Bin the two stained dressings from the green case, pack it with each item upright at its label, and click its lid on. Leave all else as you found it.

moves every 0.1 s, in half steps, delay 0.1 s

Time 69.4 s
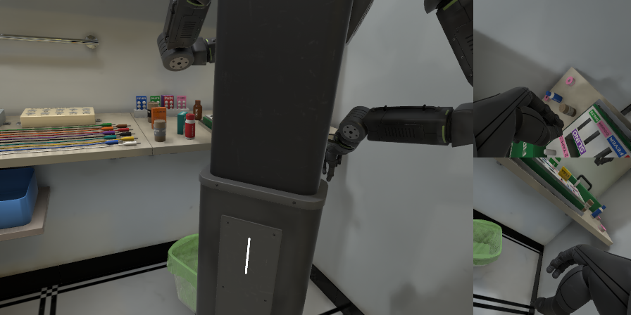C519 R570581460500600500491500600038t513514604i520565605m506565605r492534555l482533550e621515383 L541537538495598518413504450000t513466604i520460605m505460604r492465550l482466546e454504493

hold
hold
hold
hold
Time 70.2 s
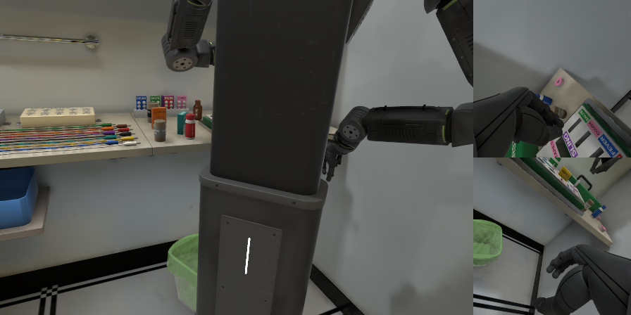C519 R570581460500600500491500600038t513514604i520565605m506565605r492534555l482533550e621515383 L543541537492598516410500456000t513466604i520460605m505460604r492465550l482466546e456505494

L497500499
hold
hold
hold
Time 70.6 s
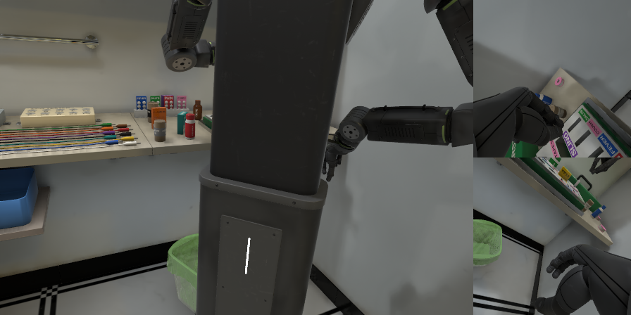C519 R570581460500600500491500600038t513514604i520565605m506565605r492534555l482533550e621515383 L542541537492598516410500456000t513466604i520460605m505460604r492465550l482466546e456505494

hold
hold
Lt500496499
hold
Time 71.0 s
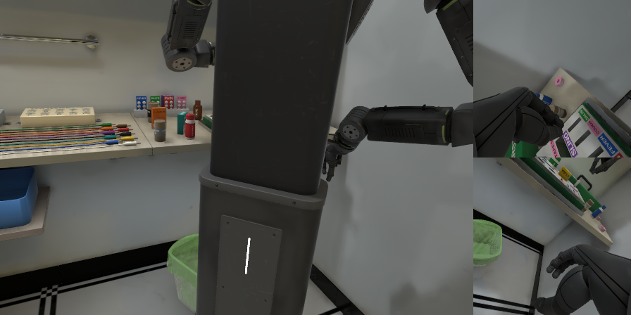C519 R570581460500600500491500600038t513514604i520565605m506565605r492534555l482533550e621515383 L542541537492598516410500456000t513466604i520460605m505460604r492465550l482466546e456505494

hold
hold
hold
hold
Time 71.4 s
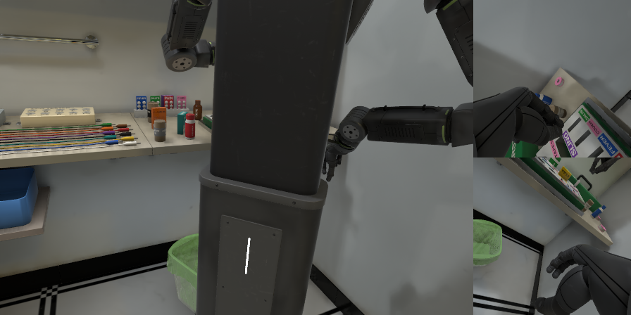C519 R570581460500600500491500600038t513514604i520565605m506565605r492534555l482533550e621515383 L542541537492598516410500456000t512466604i520460605m505460604r492465550l482466546e456505494

hold
L478498509499490498500t501497499i499500500
L455498517499480496500t500502500i502492502m501494501r500500501l500500501
L428500530499468496500t500510500i502487501m501486501r500502503l500501502
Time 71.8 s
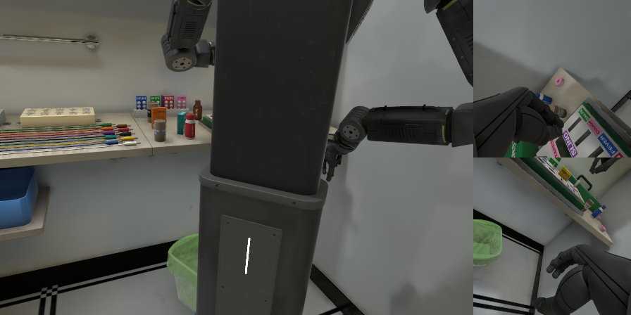C519 R570581460500600500491500600038t513514604i520565605m506565605r492534555l482533550e621515383 L542541538492598516411500455000t513466604i520459605m505460605r492465550l482466546e455505494

L413500536499462496500t500515500i501487500m501483501r500501503l500501503
L405500538499456496500i500486500m500486500r499500503l500500502
L404500539498456494500i499490499r500500502l500500501e445482480
L404500539498456494500l500500501
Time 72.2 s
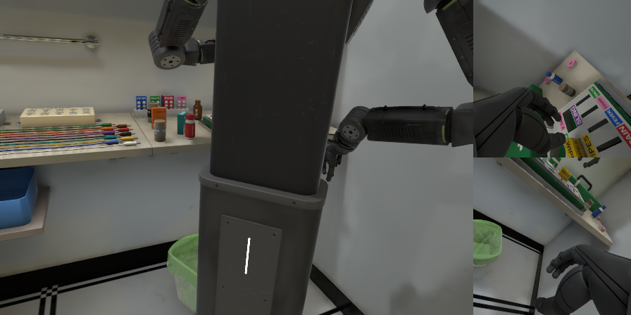C519 R570581460500600500491500600038t513514604i520565605m506565605r492534555l482533550e621515383 L528542544492599513423502437021t513478604i521446606m506443605r492466554l482467548e446503490

L402500542499456496500
L402500540499456496500r500500501
L402498540499454496500l500500501
L402500540499454496500
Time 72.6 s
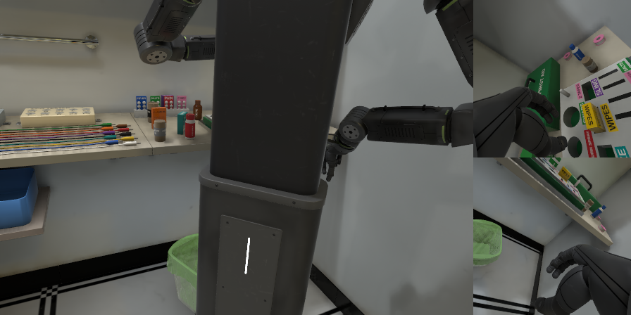C519 R570581460500600500491500600038t513514604i520565605m506565605r492534555l482533550e621515383 L510542551492599509443503418028t513481604i520440605m505440605r492466555l482467549e438500486

L404500539500456496500
L404500541500456496500
L404498539499456496500
L404498539499456496500
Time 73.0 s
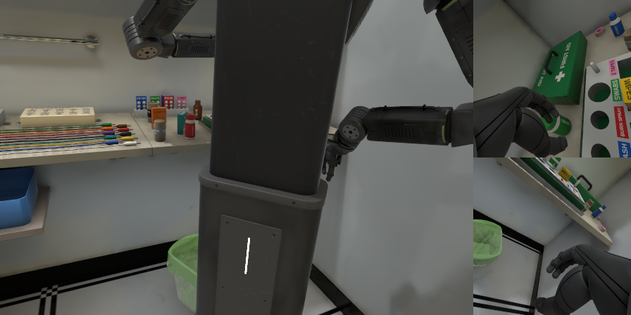C519 R570581460500600500491500600038t513514604i520565605m506565605r492534555l482533550e621515383 L493542558493600506467504406029t513481604i520440605m505440605r492466556l482467550e432497483

L402500540499456496500
L402500540499456496500
L404500539499456496500
L404498539499456496500e495488504
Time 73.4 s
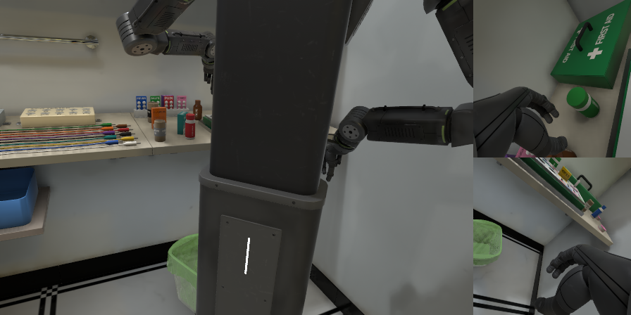C519 R570581461500600500491500600038t513514604i520565605m506565605r492534555l482533550e621515383 L475542565495600503494503400029t513481604i520440605m505440605r492466556l482467550e429495482

L404498539499456496500e498488507
L404498539499456496500e502492510
L405498538500456496500e508496514
L411498536500458496500
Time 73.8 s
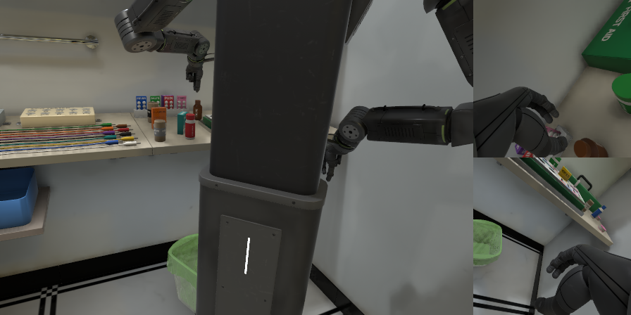C519 R570581461500600500491500600038t513514604i520565605m506565605r492534555l482533550e621515383 L458542573498600500522501402029t513481604i520440605m505440605r492466556l482467550e428493483

L424498531499464496500
L450498519499476498500
hold
hold
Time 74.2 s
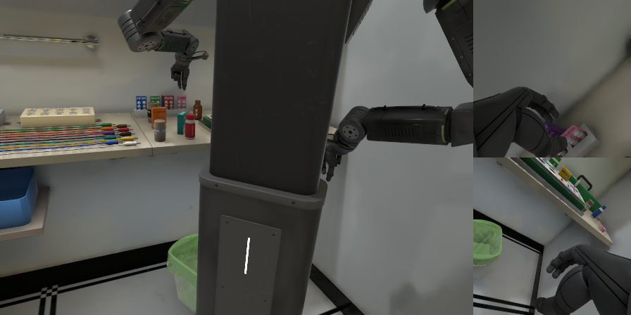C519 R570581461500600500491500600038t513514604i520565605m506565605r492534555l482533550e621515383 L444542578501600499543499410029t513481604i520440605m505440605r492466556l482467550e430493485

hold
hold
hold
hold
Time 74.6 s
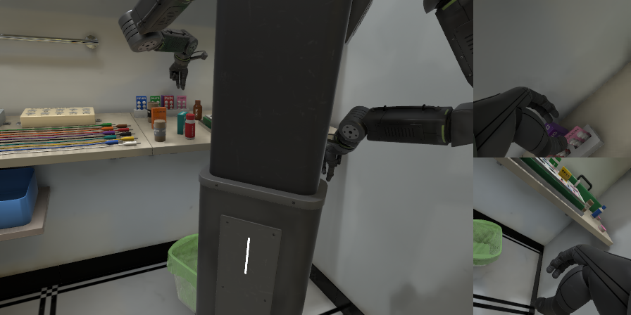C519 R570581461500600500491500600038t513514604i520565605m506565605r492534555l482533550e621515383 L443542579500600500544499410029t513481604i520440605m505440605r492466556l482467550e430493485

hold
hold
L504496499
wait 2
L501498497
hold
